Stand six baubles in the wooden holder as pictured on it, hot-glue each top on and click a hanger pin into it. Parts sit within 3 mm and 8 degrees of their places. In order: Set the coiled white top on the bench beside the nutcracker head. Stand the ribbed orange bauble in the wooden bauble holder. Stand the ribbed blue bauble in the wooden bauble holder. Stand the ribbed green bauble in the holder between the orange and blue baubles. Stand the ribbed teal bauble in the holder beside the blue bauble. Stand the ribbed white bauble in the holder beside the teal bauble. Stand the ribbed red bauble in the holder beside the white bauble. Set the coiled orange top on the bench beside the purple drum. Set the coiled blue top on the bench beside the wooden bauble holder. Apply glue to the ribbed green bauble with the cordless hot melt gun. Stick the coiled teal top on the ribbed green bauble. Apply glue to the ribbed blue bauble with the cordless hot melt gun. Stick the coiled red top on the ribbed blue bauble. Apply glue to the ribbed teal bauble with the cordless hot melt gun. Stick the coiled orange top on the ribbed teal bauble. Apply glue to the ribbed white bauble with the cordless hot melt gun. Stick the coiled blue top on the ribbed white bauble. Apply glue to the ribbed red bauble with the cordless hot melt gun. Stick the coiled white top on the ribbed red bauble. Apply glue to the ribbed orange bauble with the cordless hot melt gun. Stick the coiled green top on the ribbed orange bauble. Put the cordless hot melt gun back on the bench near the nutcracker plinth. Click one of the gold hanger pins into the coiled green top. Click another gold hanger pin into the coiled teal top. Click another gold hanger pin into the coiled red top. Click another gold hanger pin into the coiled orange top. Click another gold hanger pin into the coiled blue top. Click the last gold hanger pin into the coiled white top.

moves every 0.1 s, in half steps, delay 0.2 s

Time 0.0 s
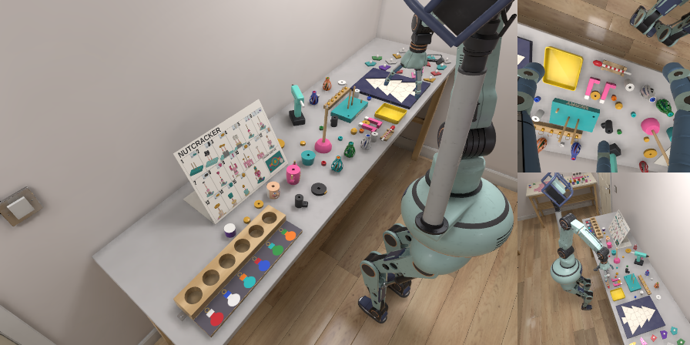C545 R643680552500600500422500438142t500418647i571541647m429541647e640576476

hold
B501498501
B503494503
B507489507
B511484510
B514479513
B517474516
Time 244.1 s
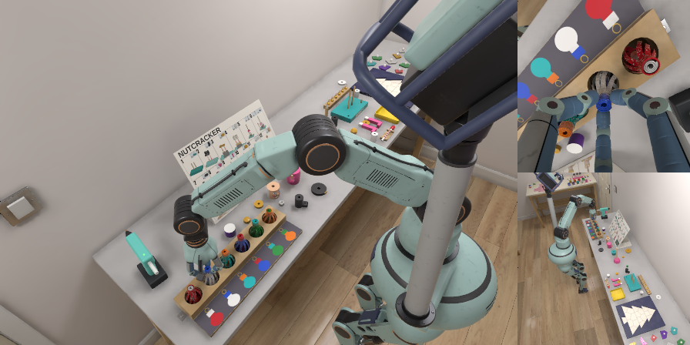C545 R450717372500600499407500536017t500485647i514509647m485508647e526612383

hold
hold
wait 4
R500496500t500502499i498497498m504499499
R500490500
R501490502
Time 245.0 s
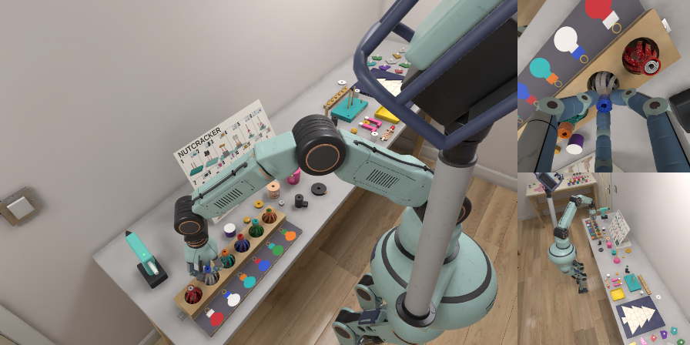C545 R451717372500600499407500536017t500485647i514509647m485508646e526612383

R502494504
R502498504
hold
hold
R500504500i496499498m502498499
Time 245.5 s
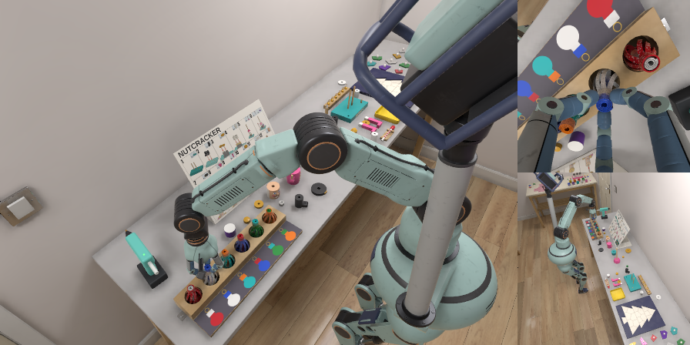C545 R451715372500600499407500536017t500484647i516508646m486509646e527611383

R500508500
R500510500
R500508500
hold
hold
Rt500501500i498499500m501499500
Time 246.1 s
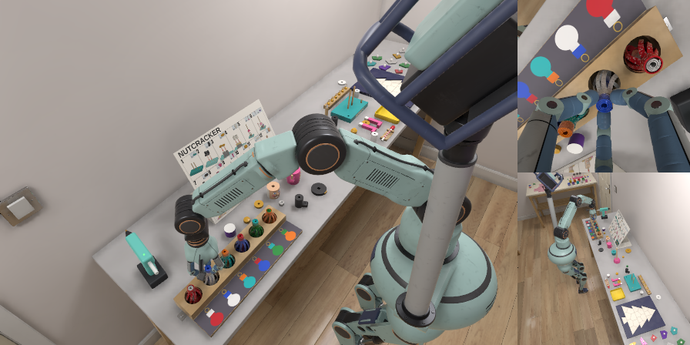C545 R451717372500600499407500536017t500485647i515509646m485509646e526612383

Rt500499500i500499500m501500500
Rt500498500i502501500m498501500
Rt500496500i504502500m496502500
Rt500493500i506504500m494503500
Ri504503500m496502500
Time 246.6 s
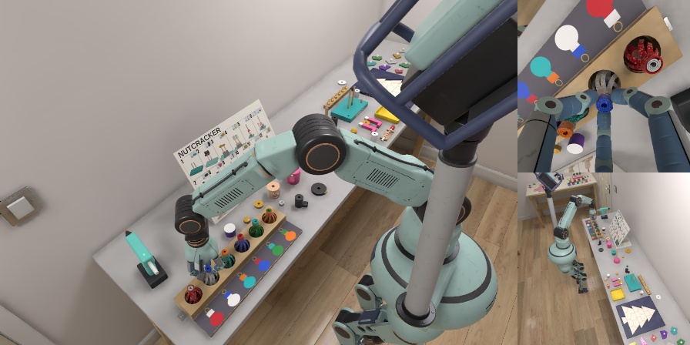C545 R451717372500600499407500536020t500483647i516509646m484509647e526612383

Ri501501500
hold
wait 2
R500470500497500504500t500488500i510506500m490506500
R498438501494500510500t500476500i521512500m479512500
R495416507484500522500t500474500i524514500m476514500
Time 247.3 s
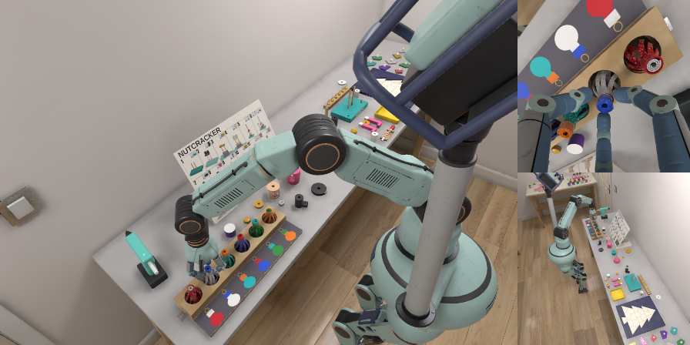C545 R451717372500600499407500536031t500476647i520512646m480512647e526612383

R487414514473498532500
R471418522469498536500
R456426529467498537500
R440438537466498540500
R430450543465500541500t500499500
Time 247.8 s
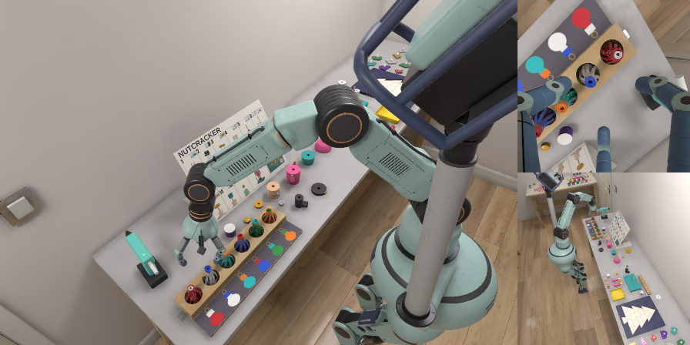C545 R447696374479596482408486536086t500449647i544526646m456526647e538598390

R423466546466500540500
R419480548467498541500
R419502548465498542500
R424526545467498541500
R439556535467498541500
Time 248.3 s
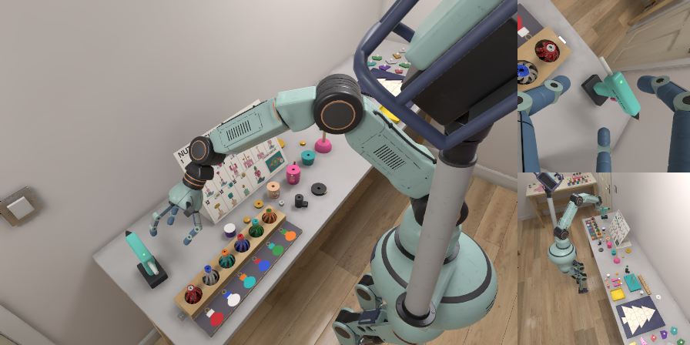C545 R427684385448572455416466543089t500448647i545526646m455526647e537600402

R455582525465500542500
R475590513468500539500
R491586505471500535500
R501572502476500528500
R502550499483500520500
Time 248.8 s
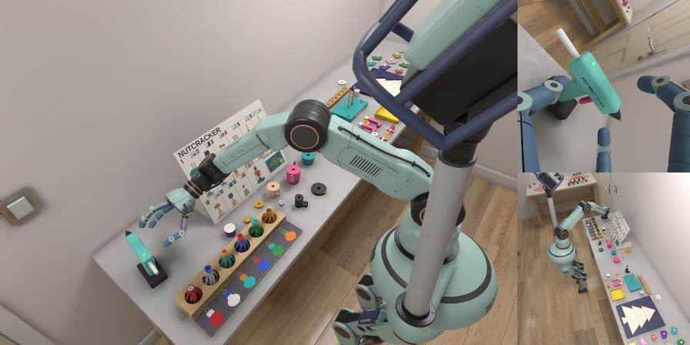C545 R412697393429534438430453554089t500448647i545526646m455526647e524624413

R502524499492500511500
R502510499
hold
hold
R486502485
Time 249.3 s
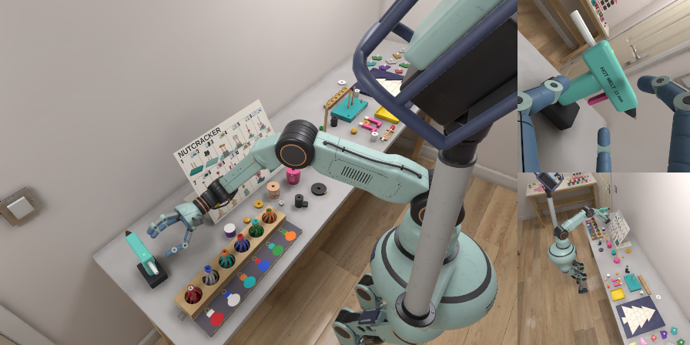C545 R412708393426514435438450560089t500448647i545526646m455526647e519639416

R469502471
R461502464
R462498465
R470498473
R479498481
